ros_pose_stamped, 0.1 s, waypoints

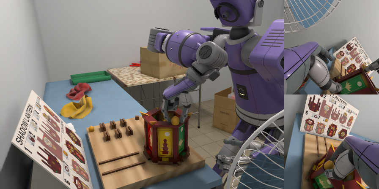R 443 114 192, 0 0 -100, 85 -53 0, 15, tips 16 26 125, 15 67 125, 7 45 70, -10 43 61. L 340 229 113, 56 -82 -7, -81 -57 11, 70, tips 15 -4 124, 21 -89 126, 4 -89 125, -12 -90 122. Base. Camera 751 644 486, -33 -89 -32, -93 37 -5
right_pose: {position: {x: 0.4426, y: 0.1141, z: 0.1918}, orientation: {x: -0.874, y: -0.485, z: -0.002, w: 0.001}}
right_gripper: {position: 0.0148}
right_thumb: {thumb_x: 0.0156, thumb_y: 0.0262, thumb_z: 0.1248}
right_index: {index_x: 0.0151, index_y: 0.0673, index_z: 0.1252}
right_middle: {middle_x: 0.0066, middle_y: 0.0448, middle_z: 0.0702}
right_ring: {ring_x: -0.0101, ring_y: 0.0425, ring_z: 0.0611}
left_pose: {position: {x: 0.3401, y: 0.2294, z: 0.1132}, orientation: {x: 0.666, y: -0.305, z: 0.584, w: 0.349}}
left_gripper: {position: 0.0698}
left_thumb: {thumb_x: 0.0149, thumb_y: -0.0045, thumb_z: 0.1243}
left_index: {index_x: 0.0210, index_y: -0.0894, index_z: 0.1256}
left_middle: {middle_x: 0.0041, middle_y: -0.0892, middle_z: 0.1254}
left_ring: {ring_x: -0.0124, ring_y: -0.0903, ring_z: 0.1216}
base: {forward: 0.0000, left: 0.0000, turn_left: 0.000}

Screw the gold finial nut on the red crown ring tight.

right_pose: {position: {x: 0.4427, y: 0.1141, z: 0.1918}, orientation: {x: -0.872, y: -0.490, z: -0.001, w: 0.001}}
right_gripper: {position: 0.0172}
right_thumb: {thumb_x: 0.0120, thumb_y: 0.0245, thumb_z: 0.1248}
right_index: {index_x: 0.0175, index_y: 0.0693, index_z: 0.1252}
right_middle: {middle_x: 0.0066, middle_y: 0.0447, middle_z: 0.0702}
right_ring: {ring_x: -0.0101, ring_y: 0.0423, ring_z: 0.0598}
left_pose: {position: {x: 0.3402, y: 0.2294, z: 0.1132}, orientation: {x: 0.663, y: -0.309, z: 0.585, w: 0.350}}
left_gripper: {position: 0.0697}
left_thumb: {thumb_x: 0.0152, thumb_y: -0.0047, thumb_z: 0.1239}
left_index: {index_x: 0.0210, index_y: -0.0888, index_z: 0.1256}
left_middle: {middle_x: 0.0040, middle_y: -0.0888, middle_z: 0.1252}
left_ring: {ring_x: -0.0125, ring_y: -0.0902, ring_z: 0.1216}
base: {forward: 0.0006, left: 0.0000, turn_left: 0.000}
